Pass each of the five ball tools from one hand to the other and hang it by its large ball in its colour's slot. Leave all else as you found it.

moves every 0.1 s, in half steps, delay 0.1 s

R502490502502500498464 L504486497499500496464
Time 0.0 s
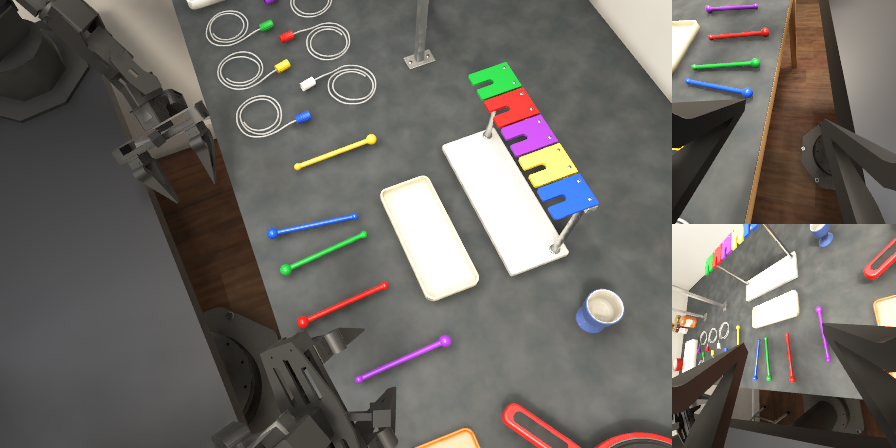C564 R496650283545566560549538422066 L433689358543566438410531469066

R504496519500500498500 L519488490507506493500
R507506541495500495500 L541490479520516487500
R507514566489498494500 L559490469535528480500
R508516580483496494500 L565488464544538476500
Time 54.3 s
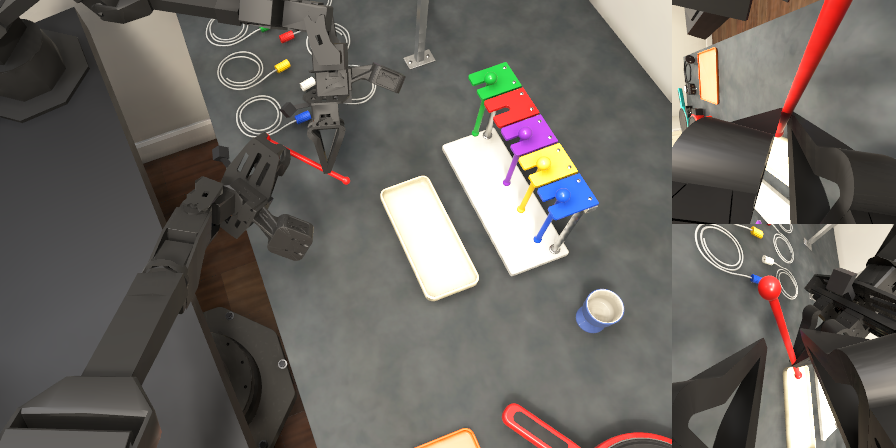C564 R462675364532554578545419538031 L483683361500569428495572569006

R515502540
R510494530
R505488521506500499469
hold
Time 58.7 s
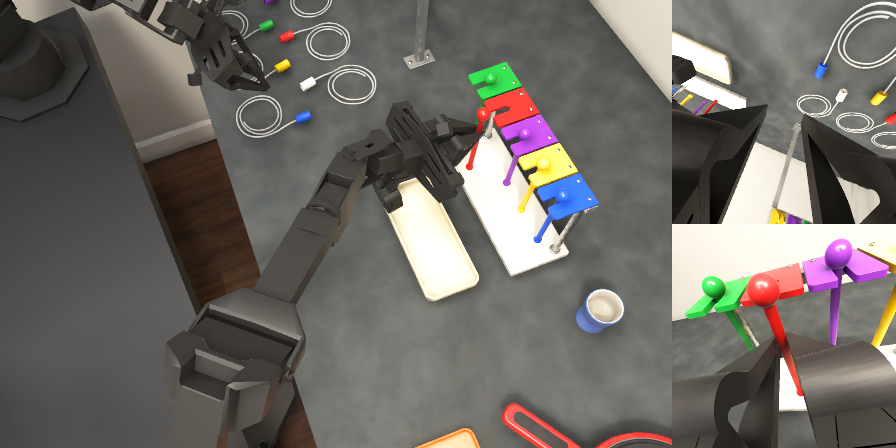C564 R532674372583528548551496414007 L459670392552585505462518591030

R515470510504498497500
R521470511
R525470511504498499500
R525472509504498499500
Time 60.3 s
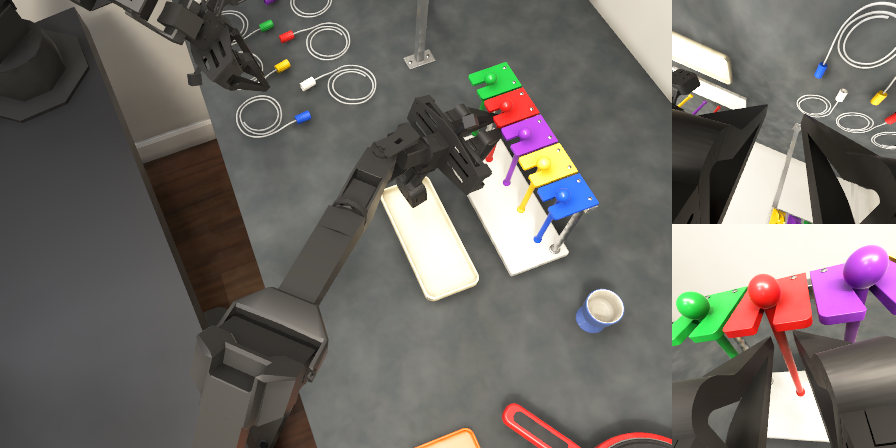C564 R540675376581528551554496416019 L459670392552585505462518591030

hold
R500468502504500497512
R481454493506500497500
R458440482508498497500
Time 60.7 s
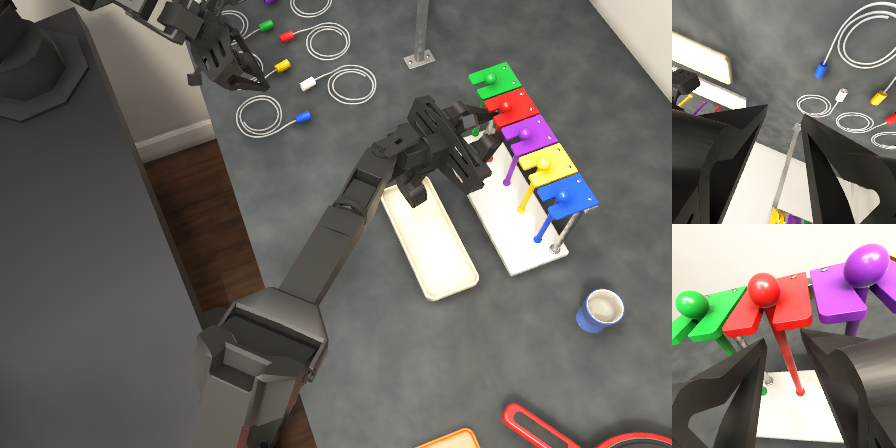C564 R539676375581528551554496416031 L459670392552585505462518591030

R430430468508498499500
R408412462506498501500
R402398449501498508500
R405386439494500515535 L501470496497502494535
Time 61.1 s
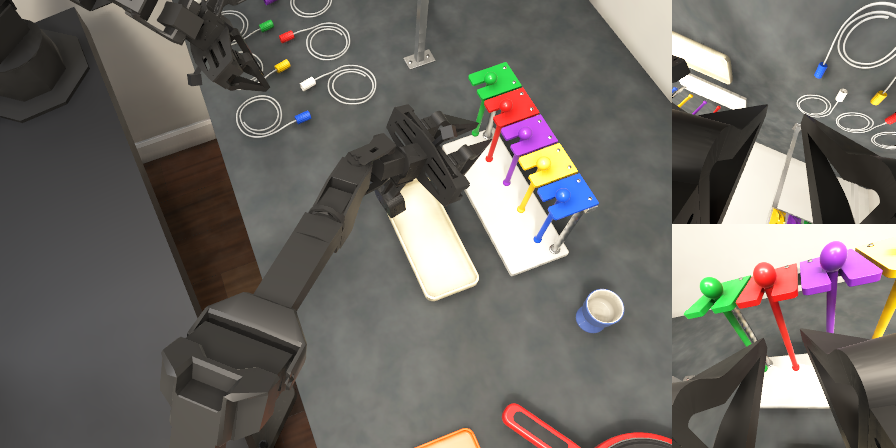C564 R528673369580531551555496416031 L459670392552585505462518591030

R420376435493502519500
R436376439497504520500
R450396451502504516500
R463418463503504510500 L502470498
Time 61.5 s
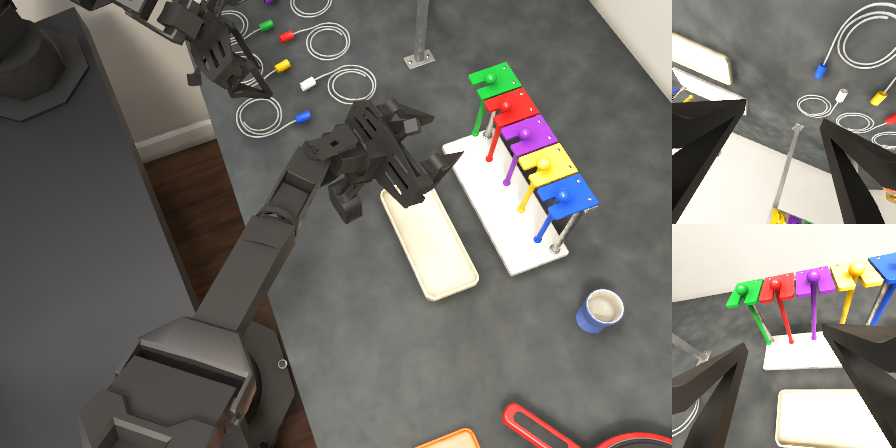C564 R516660361576543548555496416066 L459670392552585504463518591065

R477438477
hold
hold
R497458494 L502470498
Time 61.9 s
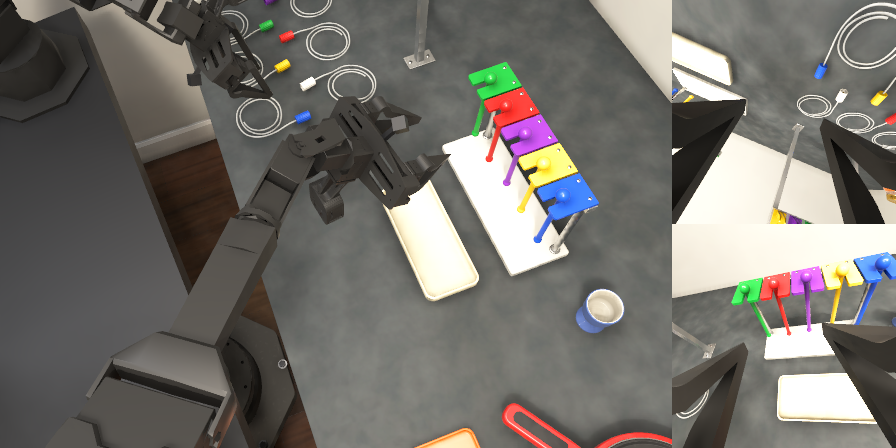C564 R514657358576546547554497416066 L459670392552585504463518591065

hold
hold
hold
hold
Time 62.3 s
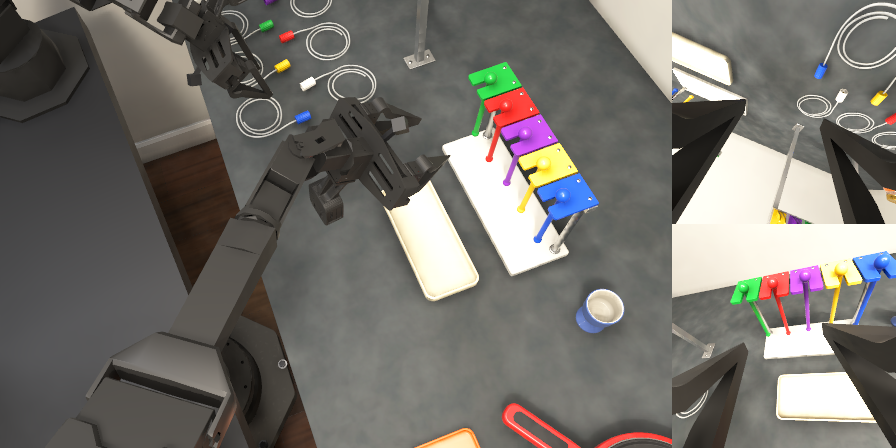C564 R514658358576546546554497416066 L459670392552585504463518591065

hold
hold
hold
hold
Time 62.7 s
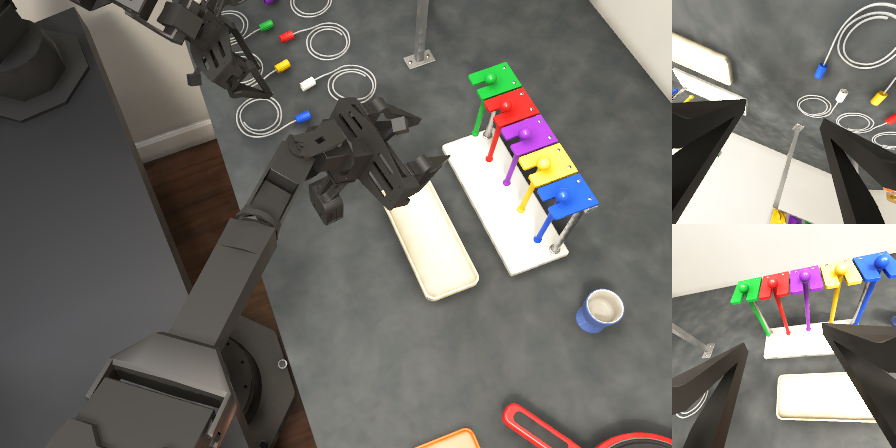C564 R514658358576546546554497416066 L459670392552585504463518591065

done
